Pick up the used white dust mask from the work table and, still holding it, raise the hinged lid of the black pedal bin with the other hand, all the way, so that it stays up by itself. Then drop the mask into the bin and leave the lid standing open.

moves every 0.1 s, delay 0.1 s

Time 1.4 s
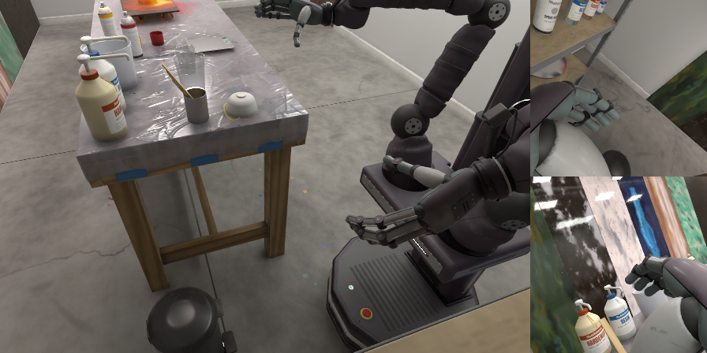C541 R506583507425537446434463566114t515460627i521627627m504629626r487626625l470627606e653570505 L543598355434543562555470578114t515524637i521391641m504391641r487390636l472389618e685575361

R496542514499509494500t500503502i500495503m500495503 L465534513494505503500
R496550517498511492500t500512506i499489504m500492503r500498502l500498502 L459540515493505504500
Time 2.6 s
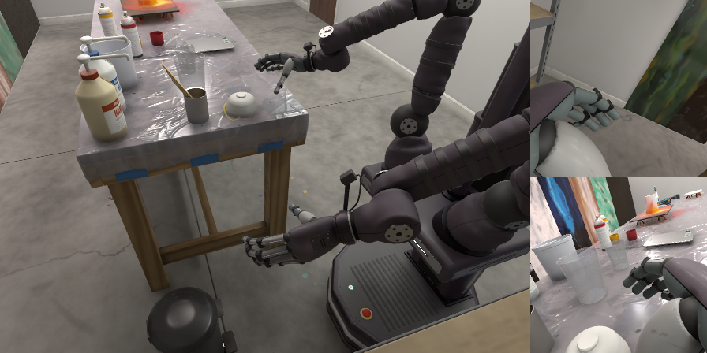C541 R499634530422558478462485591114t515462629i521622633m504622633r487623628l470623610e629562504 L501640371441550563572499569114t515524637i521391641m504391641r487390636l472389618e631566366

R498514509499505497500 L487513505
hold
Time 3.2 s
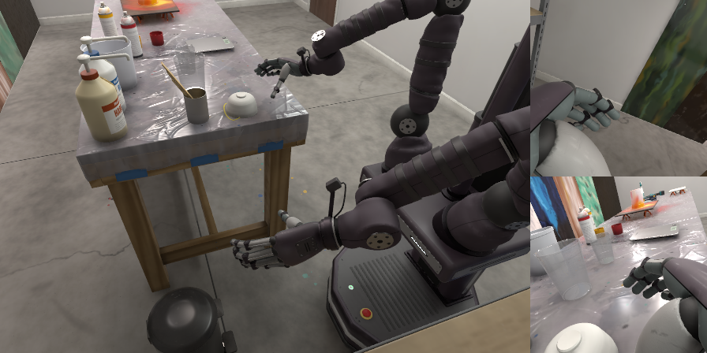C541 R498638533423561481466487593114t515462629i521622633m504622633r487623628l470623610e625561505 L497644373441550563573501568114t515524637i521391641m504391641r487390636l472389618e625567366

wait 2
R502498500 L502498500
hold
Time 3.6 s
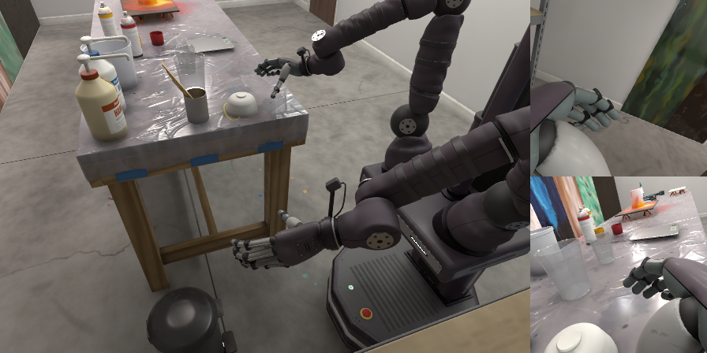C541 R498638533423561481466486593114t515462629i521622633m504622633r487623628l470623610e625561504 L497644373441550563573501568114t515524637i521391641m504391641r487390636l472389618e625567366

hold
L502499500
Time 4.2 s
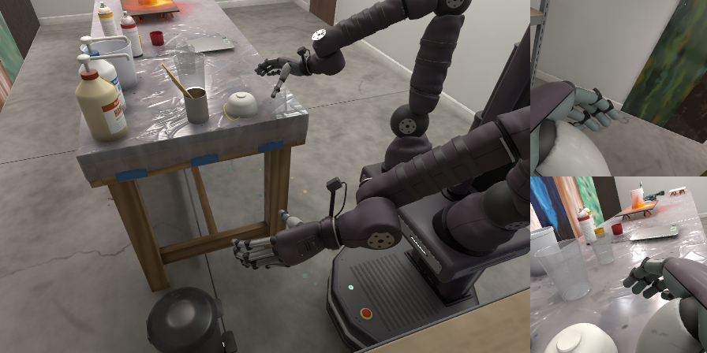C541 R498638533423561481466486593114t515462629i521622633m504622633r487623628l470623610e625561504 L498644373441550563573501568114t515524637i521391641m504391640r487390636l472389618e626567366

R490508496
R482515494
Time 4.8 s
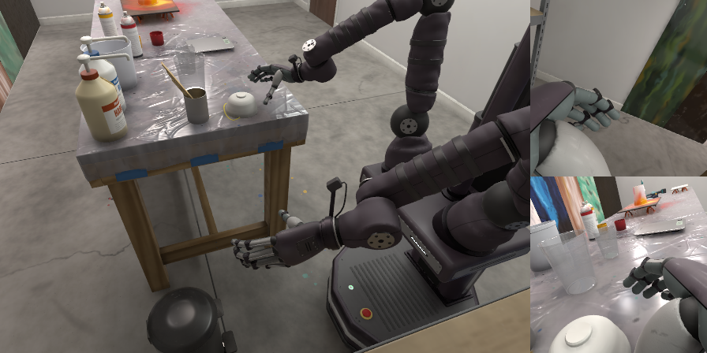C541 R489645530423561481466487593114t515462629i521622633m504622633r487623628l470623610e611563512 L498644373441550563573501568114t515524637i521391641m504391641r487390636l472389618e626567366

R473522491
R478519493
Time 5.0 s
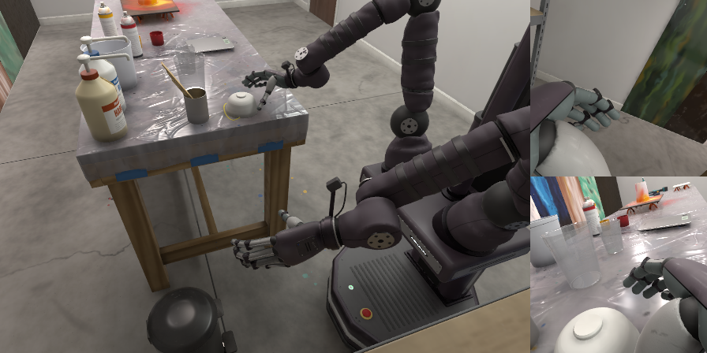C541 R484650528423561481466487593114t515462629i521622633m504622633r487623628l470623610e604564514 L498644373441550563573501568114t515524637i521391641m504391640r487390636l472389618e626567366

R484514495
R491507496
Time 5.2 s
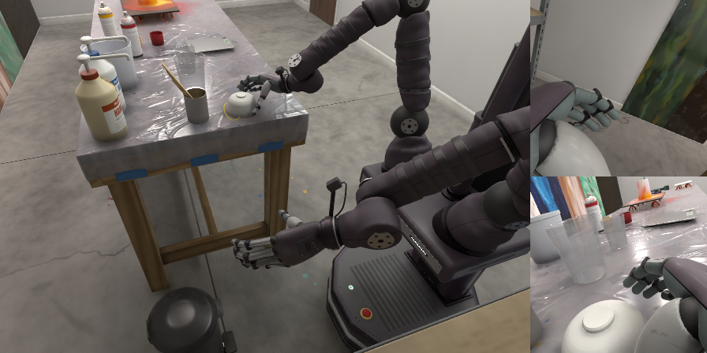C541 R480653527423561481466486593114t515462629i521622633m504622633r487623628l470623610e599566515 L498644373441550563573501568114t515524637i521391641m504391641r487390636l472389618e626567366

hold
R500500499
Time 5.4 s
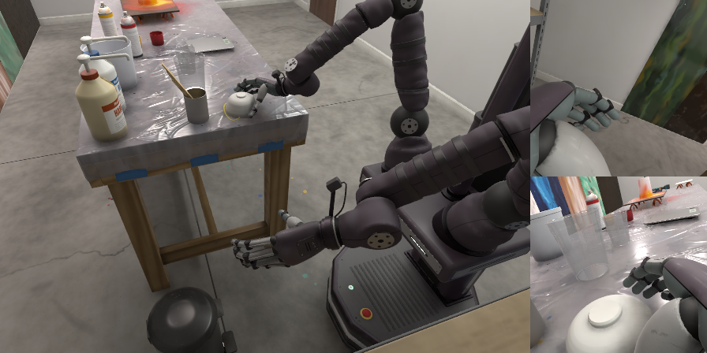C541 R478654527423561481466486593114t515462629i521622633m504622633r487623628l470623610e598566516 L498644373441550563573501568114t515524637i521391641m504391640r487390636l472389618e626567366

hold
hold
Rt500510506i500489507m500488507r500487507l502489508
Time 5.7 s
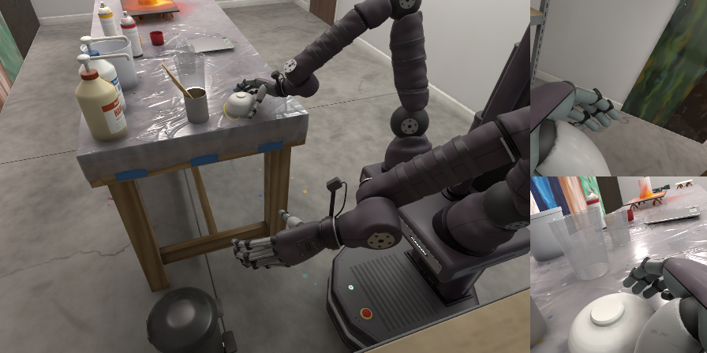C541 R478654527423561481466486593114t515462629i521622633m504622633r487623628l470623610e597566516 L498644373441550563573501568114t515524637i521391641m504391640r487390636l472389618e626567366

Rt500512507
R501499500t500510506i500488506m500488506r500488506l501489507
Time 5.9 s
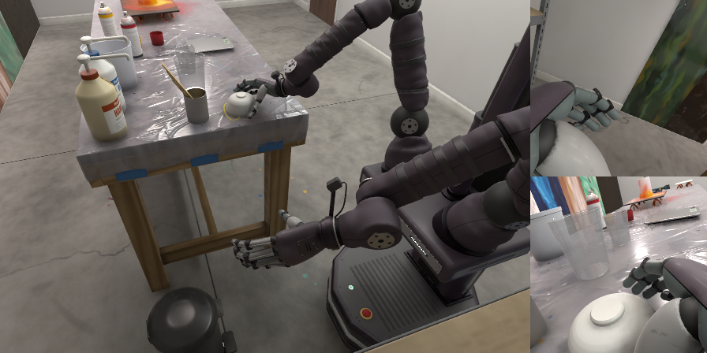C541 R478654527423561481466486593114t515468633i521616637m504616637r487616633l471617614e597566516 L498644373441550563573501568114t515524637i521391641m504391641r487390636l472389618e626567366

Rt500505503i500488502m500488502r500489502l501488505
Rt500507503i500489501m500489501r500489501l501490503
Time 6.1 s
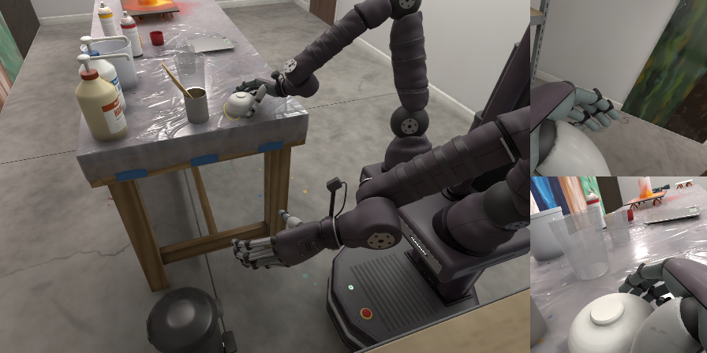C541 R478654527423561481466486593114t515474637i521609640m504609640r488609636l472610618e597566516 L498644373441550563573501568114t515524637i521391641m504391640r487390636l472389618e626567366

Rt500511503i500487500m500488500r500488500l500491501
Rt500510502i500488500m500488500r500488500l500488500
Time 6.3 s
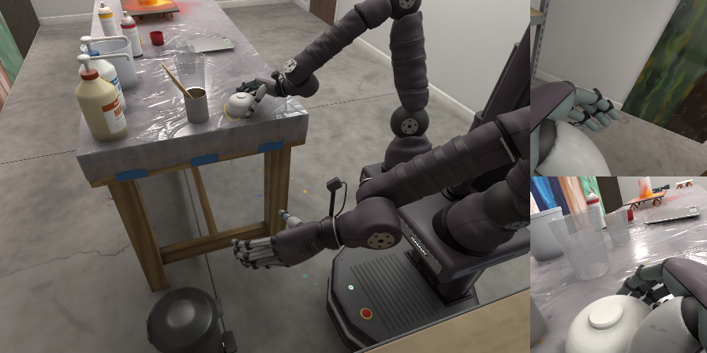C541 R478654527423561481466486593108t515478638i521601640m504601641r488601636l473602621e597566516 L498644373441550563573501568114t515524637i521391641m504391641r487390636l472389618e626567366

Rt500498499i500488500m500501500r500501500l500488500
Rt499506502i500500501m500501500r500499500l500499500
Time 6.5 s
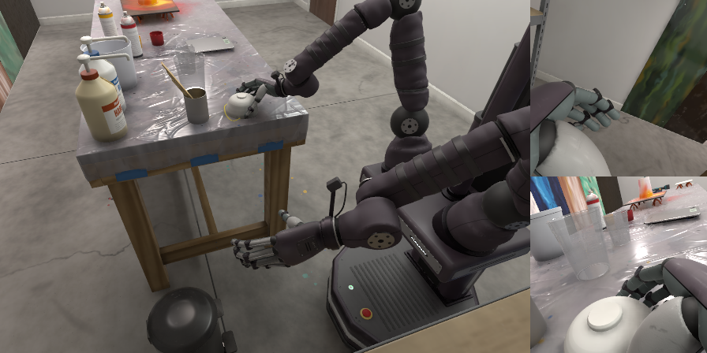C541 R478654527423561481466486593102t516480639i521595640m504599641r487597636l473594621e597566516 L498644373441550563573501568114t515524637i521391641m504391641r487390636l472389618e626567366

Rt498511503i500500501m500500499
R501494500t500513504m500498500r500499500 L500502502
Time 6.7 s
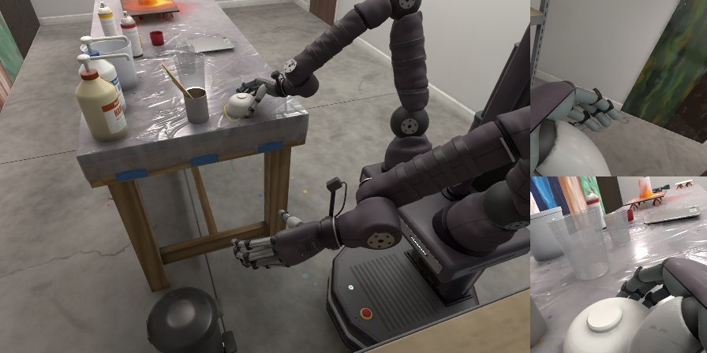C541 R478654527423561481466486593103t515480639i521595641m504600641r487597636l473593621e597566516 L498644373441550563573501568114t515524637i521391641m504391641r487390636l472389618e626567366

R501486500t500509503i500496500m500497500 L499508505500499500500
R501473499t500507502 L497517510
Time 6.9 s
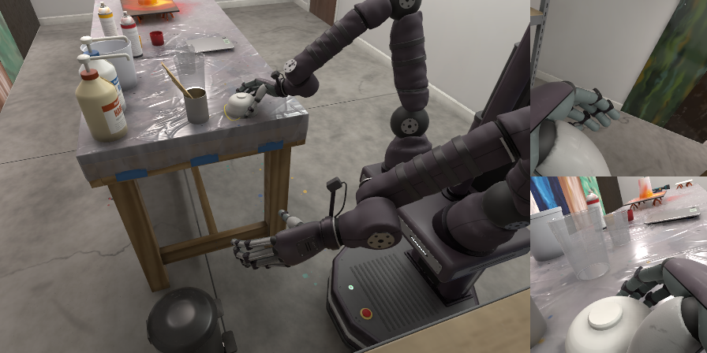C541 R478654527423561481466486593100t515483640i521596641m504601641r487598636l472595621e598566516 L498644373441550563573501568114t515524637i521391641m504391641r487390636l472389618e625567367

R501461497501499500500 L495526514499498500500
R500455485501496500500t500506501r500498500 L493534519499497500500
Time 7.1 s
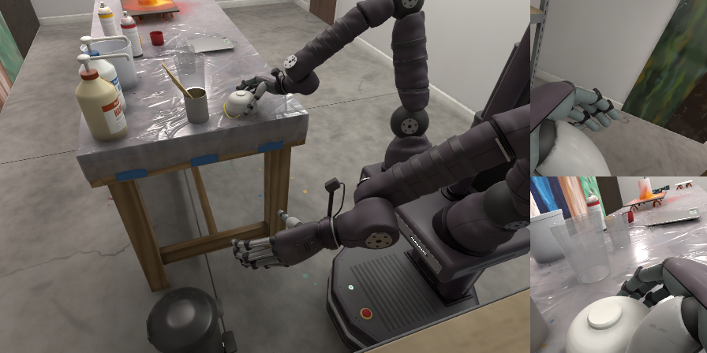C541 R478649527423561481466486593099t515483640i521595641m504600641r487598636l472595621e602565514 L497647375440550562573501569114t515524637i521391641m504391640r487390636l472389618e622567368

R500457468501492500500 L492542524499496500500
R499469451501489500500 L490548527499495499500
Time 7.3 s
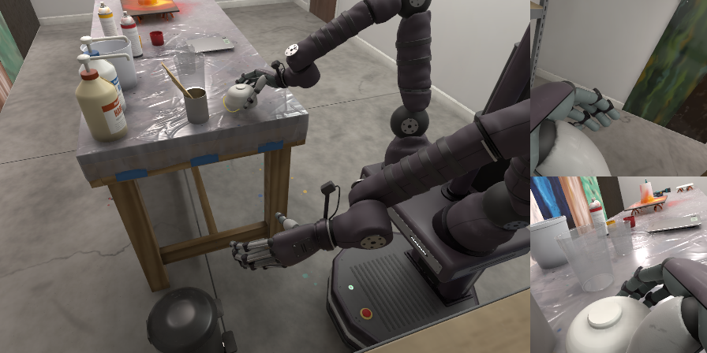C541 R478642524423561480464486592098t515484640i521595641m504600641r487598636l472595621e607564513 L495653378439551561572502570114t515524637i521391641m504391640r487390636l472389618e616569371

R499486440501487500500 L489552528499495499500e451516530
R499501434501485500500 L489552529499495499500e450520533
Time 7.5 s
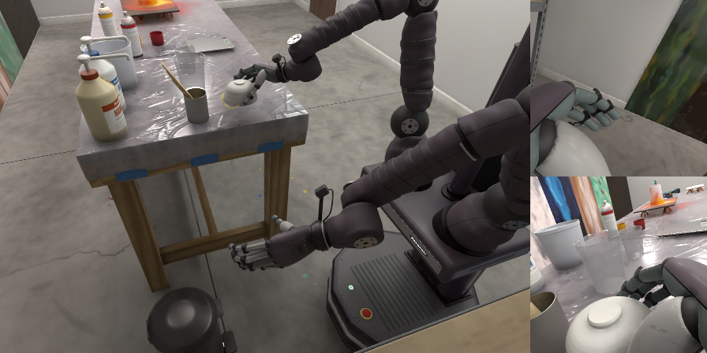C541 R478637515425561475458485590098t515484640i521595641m504599641r487597636l472595621e609563512 L494662383438551559570502572114t515524637i521391641m504391640r487390636l472389618e608571376

R499509432501484499500 L489552529499495500500
R499511431501484499500t500505501i500496500m500497500r500498500l500499500 L489552529499495500500
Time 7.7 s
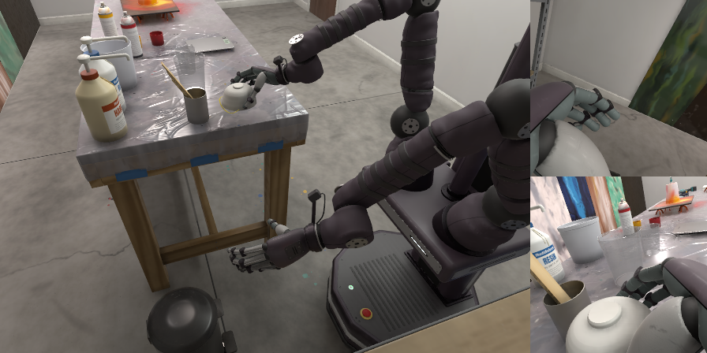C541 R477638504427562469451485586097t515484640i521595641m504599641r487597636l472595621e607563512 L491671387437552557568502574114t515524637i521391641m504391640r487390636l472389618e599575381

R499511431502485500500 L489553529499495500500
R499511430501485500500 L490552530499495500500
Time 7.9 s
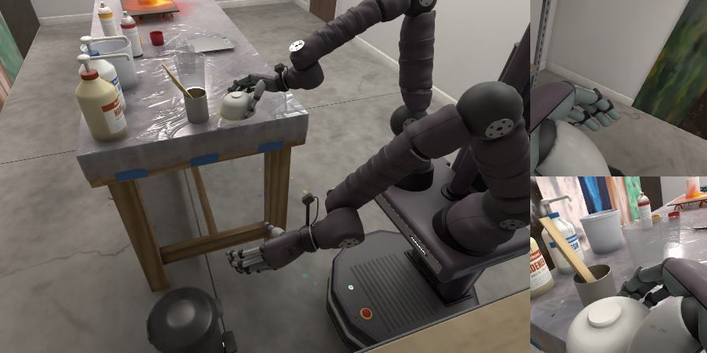C541 R477640492431562463443484581096t515485640i521594641m504598641r487596636l472595621e604564513 L489680392435552555565502576114t515524637i521391641m504391640r487390636l472389618e592580387

R498511432501485500500t500506501i500495500m500497500l500499500 L490551528499495500500
R498510436501485500500 L491546526500495500500e466535532
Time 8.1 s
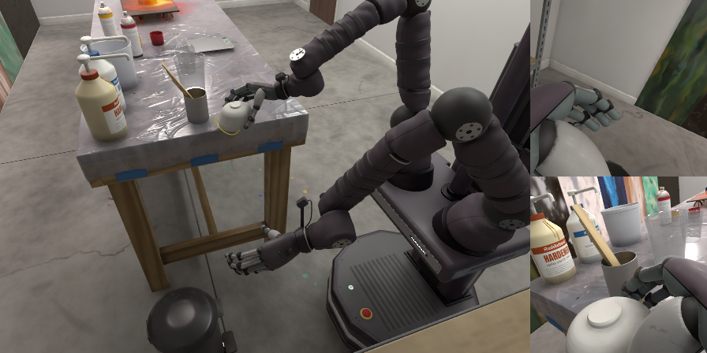C541 R477642480434563458436484575096t515485640i521594641m504598641r487596636l473594621e599564513 L487689397433553553563503577114t515524637i521391641m504391640r487390636l472389618e585586392

R499509442501487500500 L492541523500496499500
R499507452501489500500t500506501m500497500l500499500 L494532518
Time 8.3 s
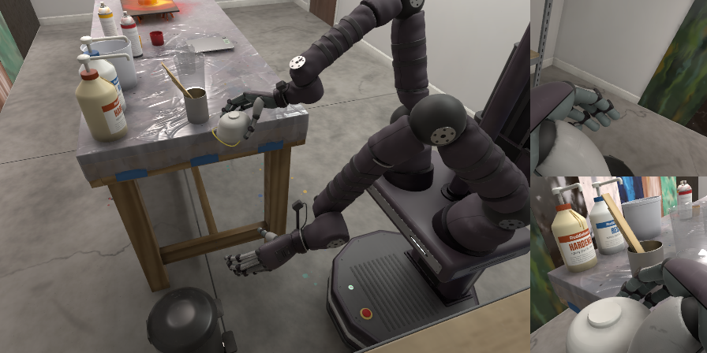C541 R476644469438563453430483569095t515485640i521593641m504597641r487596636l473594621e595566512 L486697401432553551561503579114t515524637i521391641m504391640r487390636l472389618e579591397

R500505464501492500500 L496523513499498500500
R501503478 L497514508
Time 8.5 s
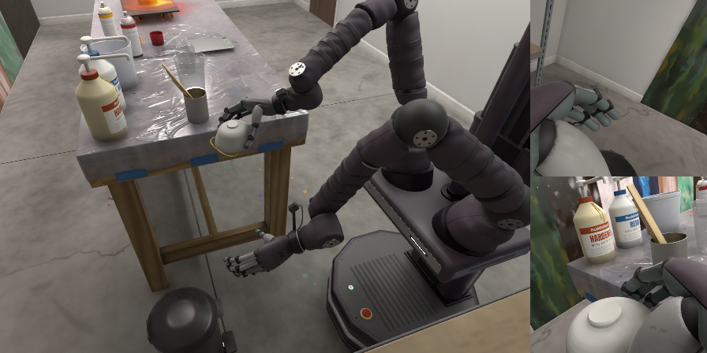C541 R476645461441564450426483565094t515486640i521593641m504597641r487595636l473593621e591566512 L484702404432553550560502580114t515524637i521391641m504391640r487390636l472389618e577595400

R501500488t500506501i500495500m500497500r500499500l500499500 L499507504500499500500
R501499495500499500500
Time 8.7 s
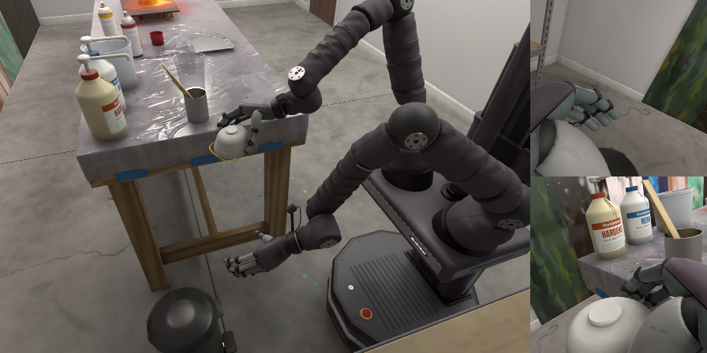C541 R476646457443564449424483563093t515486640i521593641m504597641r487595636l473593621e590567512 L484705406431554549559503580114t515524637i521391641m504391640r487390636l472389618e576597401

L501500500
hold
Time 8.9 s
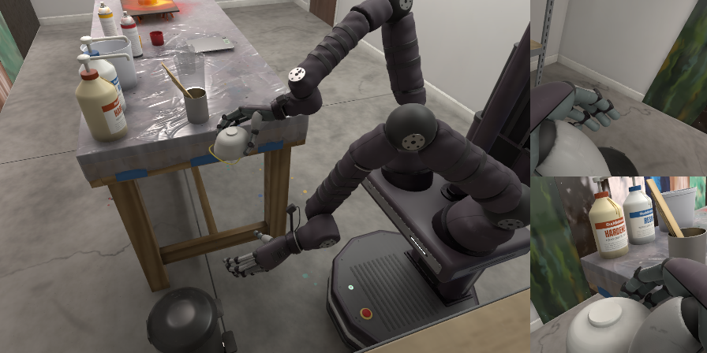C541 R476646456443564448424483563092t515486640i521592641m504596641r487595636l473592621e590567512 L484705406431553549559503581114t515524637i521391641m504391640r487390636l472389618e576597401

hold
R501500500 L501500500
R501502500e499503500 L501502500e500504501
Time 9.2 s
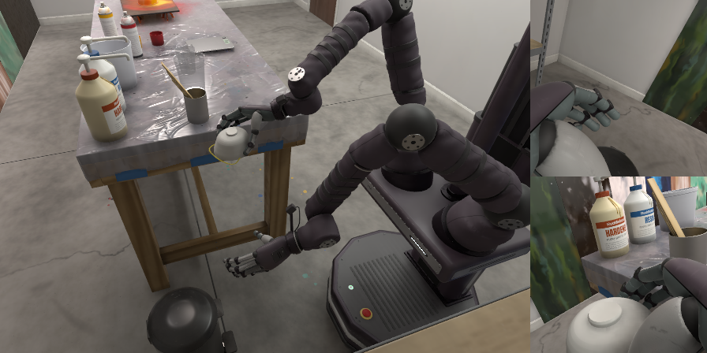C541 R476646457443564448424483562092t515487640i521592641m504596641r487595636l473592621e590567512 L484705406431553549559502581114t515524637i521391641m504391640r487390636l472389618e575597401

R502506500e499507500 L501506500e500507501
R502510500t501506501i499495500m500497500r500499500l500499500e500512500 L501510499e500512501
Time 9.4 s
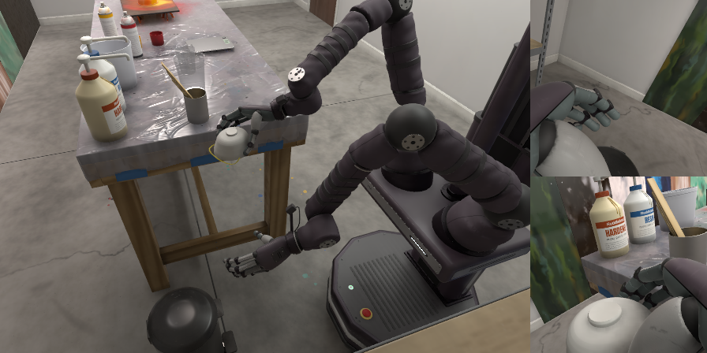C541 R476646457443564448424483563091t515487640i521591641m504595641r487595636l473592621e590568512 L484706406431553549559502581114t515524637i521391641m504391640r487390636l472389618e575598401

R502514499e500517500 L501515499e500516500
R501519499e499521500 L501519499e500521500
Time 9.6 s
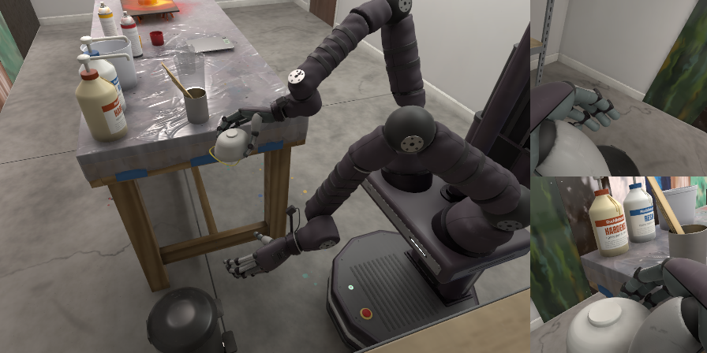C541 R476648457443564448424483563091t515487640i521591641m504595641r488594636l473592621e590570512 L484708406431553549559502581114t515524637i521391641m504391640r487390636l472389618e575600401

R501523499e499525500 L501523500e500524500
R501527500e498527500 L501527500e499528500
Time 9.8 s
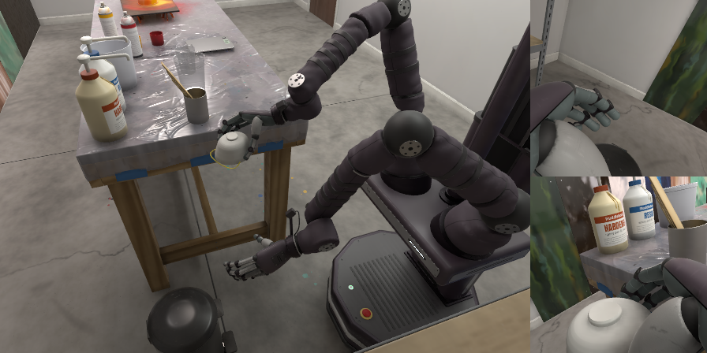C541 R476652457443564448424483563090t516487640i520591641m504595641r488594636l473591621e590574512 L484711406431553549559502581114t515524637i521391641m504391640r487390636l472389618e575604401

R501531500e496528500 L501530500e497531500
R501531500t500506501i500495500r500499500l500499500e495528500 L501531499e497531500
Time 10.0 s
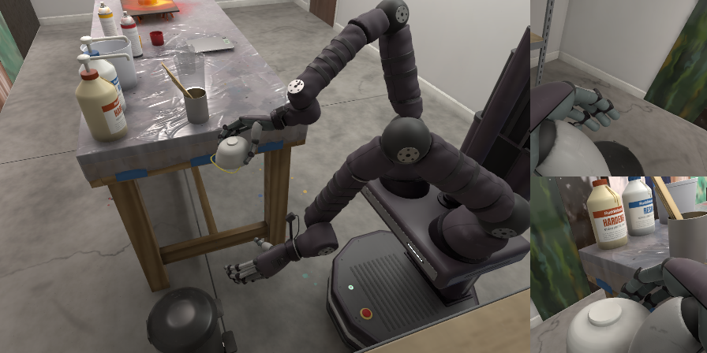C541 R476657457443564448424483563090t516488640i520591641m504594641r488594636l473591621e590579512 L484716406431553549559502581114t515524637i521391641m504391640r487390636l472389618e575609401

R501529499e497527500 L501529499e498529500
R501526499e499527500 L501526500e499527500
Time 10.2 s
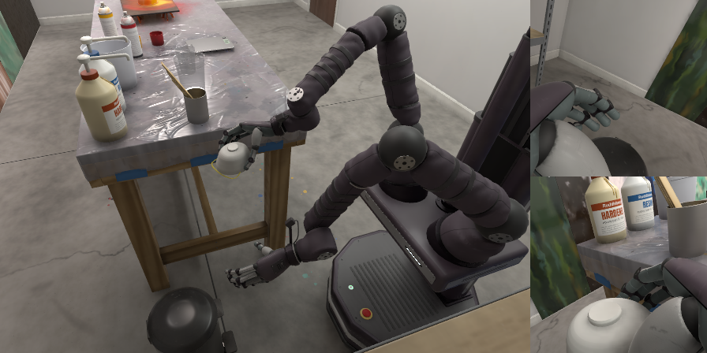C541 R476663457443564448424483563089t516488640i520590641m504594641r488593636l473591621e589583512 L484722406431553549559502581114t515524637i521391641m504391640r487390636l472389618e575614401

R502526500e499527500 L501526500e499528500
R501525500e500527500 L501525500e500526500
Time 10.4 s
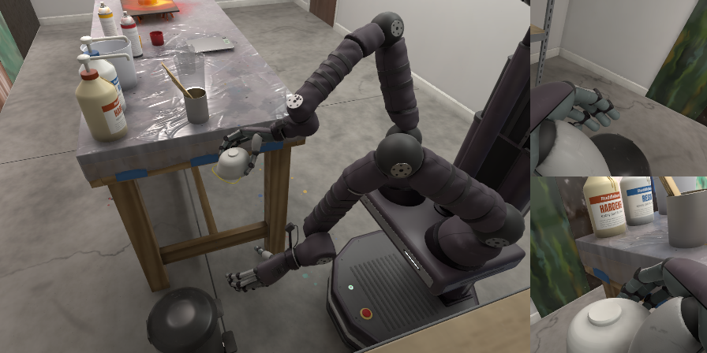C541 R476667456443564448424483563089t516488640i520590641m504594641r488593636l473590621e589588512 L484726406431553549559502581114t515524637i521391641m504391640r487390636l472389618e575619401

R501525500e500527500 L501525500e500527500
R501525499e499527500 L501525500e500527500
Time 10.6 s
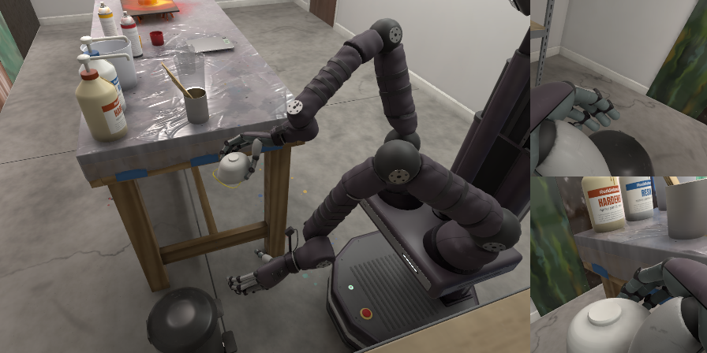C541 R476672457443564448424483563088t515488640i520590641m504594641r488593636l473590621e589592512 L484731406431553549559502581114t515524637i521391641m504391640r487390636l472389618e575623401

R501525499e499527500 L501525500e500527500
R501526500e499527500 L501526499e499528500
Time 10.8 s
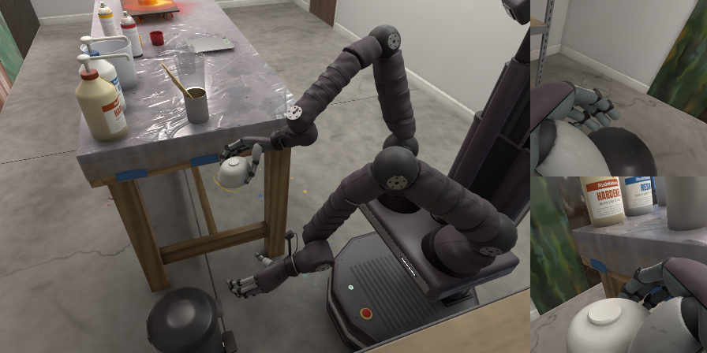C541 R476676457443564448424483563088t515488640i520590641m504594641r488593636l473590621e589597512 L484735406431553549559502581114t515524637i521391641m504391640r487390636l472389618e575628401

R501526500e499527500 L500526499e500527499
R501525500e500527500 L500525499e500527499
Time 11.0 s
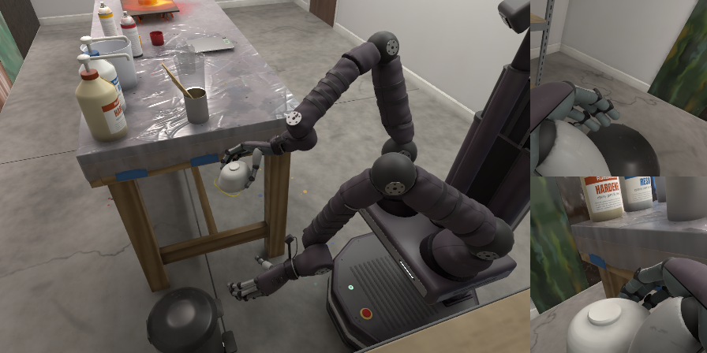C541 R476681457443564448424483563088t515489640i520590641m504594641r488593636l473590621e589601512 L484740406431553549559502581114t515524637i521391641m504391640r487390636l472389618e575632401

R501526499e499527500 L501526500e500527500
R501525499e500527500 L501525500e500527500
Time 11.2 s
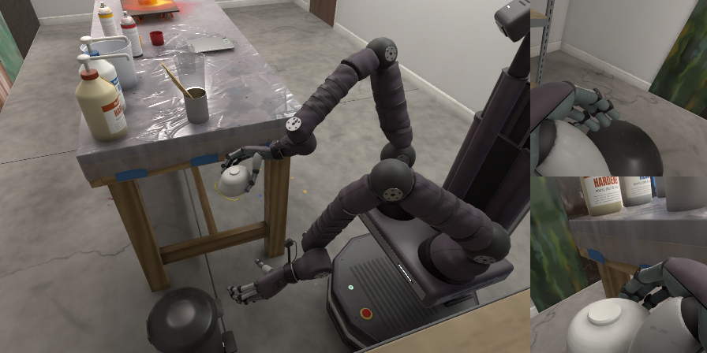C541 R476685457443564448424483563088t515489640i520590641m504594641r488593636l473590621e589606512 L484745406431553549559502581114t515524637i521391641m504391640r487390636l472389618e575637401

R501527499t499506501m500498500r500499500l500499500e499528500 L501527500e499528500
R501526500e500528501 L501526500e500528500
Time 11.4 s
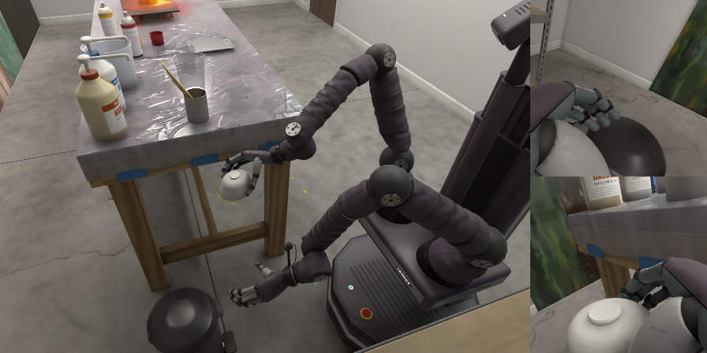C541 R476690457443564448424483563087t515489640i520590641m504594641r488593636l473590621e589611512 L484749406431553549559502581114t515524637i521391641m504391640r487390636l472389618e575641401

R501527500e499528501 L501527500e499529500
R501526500e500527500 L501526500e500528500
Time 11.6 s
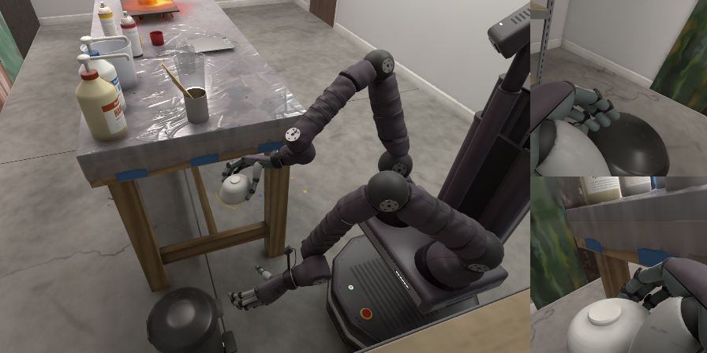C541 R476695457443564448424483562087t514489640i520590641m504593641r488592636l473590621e589615512 L484754406431553549559502581114t515524637i521391641m504391640r487390636l472389618e575646401

R501527500e499527500 L500527499e499528500
R502526499e499527500 L500526499e499528500
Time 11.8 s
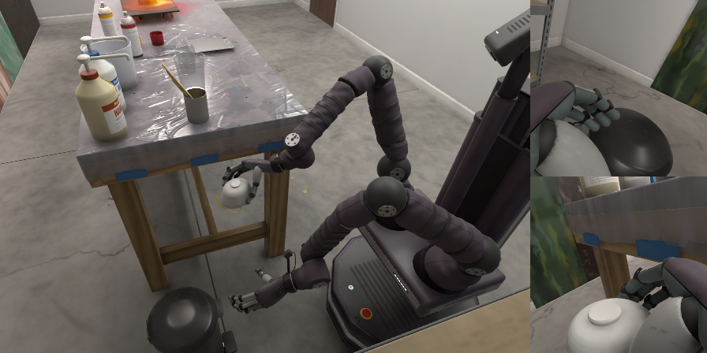C541 R476699457443564448424483563087t514489640i520590641m504593641r488592636l473590621e589620512 L484758406431553549559503581114t515524637i521391641m504391640r487390636l472389618e575651401

R501525500e500526500 L500525499e500527500
R501525500e500527500 L501525500e500527500
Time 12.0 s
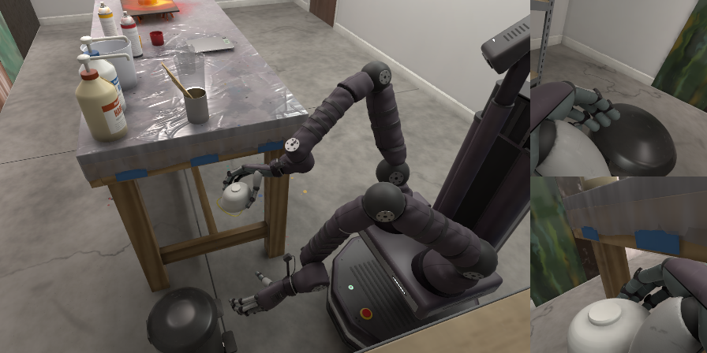C541 R476704457443564448424483563086t514489640i520589641m504593641r488592636l473590621e589624512 L484763406431553549559502581114t515524637i521391641m504391640r487390636l472389618e575655401

R501525499e499527500 L501526500e500527500
R501525500e500527500 L501525500e500527500
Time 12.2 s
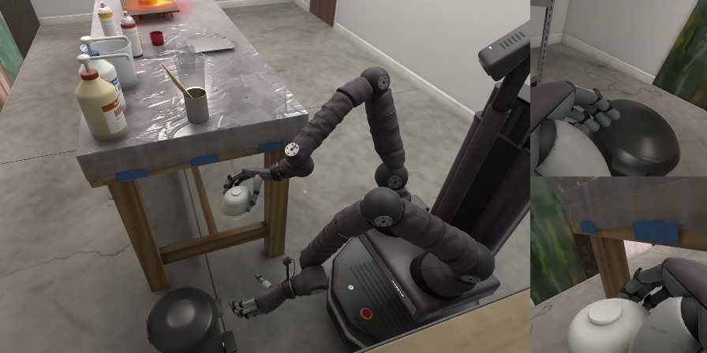C541 R476708457443564448424483563086t514490640i520589641m504593641r488592636l473590621e589629512 L484767406431553549559502581114t515524637i521391641m504391640r487390636l472389618e575660401

R501525500e500527500 L501525500e500527500
R501526500t501505501i500495500m500498500r500499500l500499500e499527500 L501526500e500527500
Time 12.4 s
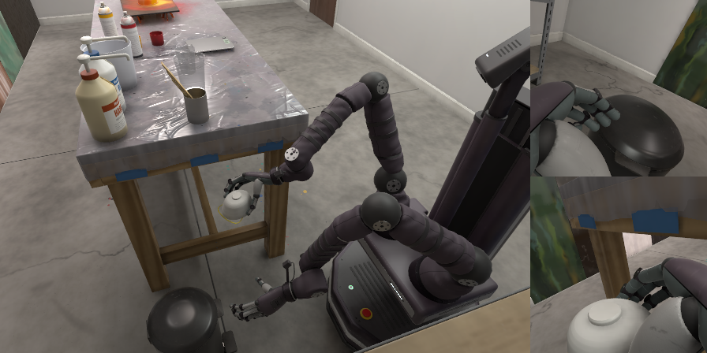C541 R476713457443564448424483563086t514490640i520589641m504593641r488592636l473590621e589633512 L484772406431553549559502581114t515524637i521391641m504391640r487390636l472389618e575664401

R501525499e499527500 L501526500e500527500
R501526499e499527500 L500526500e499527500
